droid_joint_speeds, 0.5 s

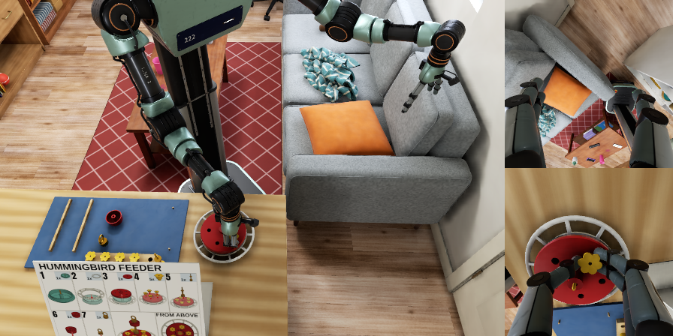R joints 18 0 73 0 -90 46, 528 -248 64, 0 0 -100, 70 -71 0, 15, tips 0 -17 145, 12 15 147, -12 15 146. L joints 45 30 58 22 -105 74, 599 488 273, 0 0 -100, 0 -100 0, 126, tips 0 75 145, 12 -74 147, -12 -74 147. Torso joints 932. Base. Camera 981 -487 1111, -48 35 -80, 61 79 -3

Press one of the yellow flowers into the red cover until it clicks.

[0.00, 0.00, 0.00, 0.01, 0.00, -0.02, 0.84, 0.000, -0.006, 0.001, 0.000, 0.007, 0.000, 0.000, 0.007, -0.001, 0.00, 0.00, 0.00, 0.00, 0.00, 0.00, 0.00, 0.000, 0.000, 0.000, 0.000, 0.000, 0.000, 0.000, 0.000, 0.000, 0.000, 0.000, 0.000, 0.000]
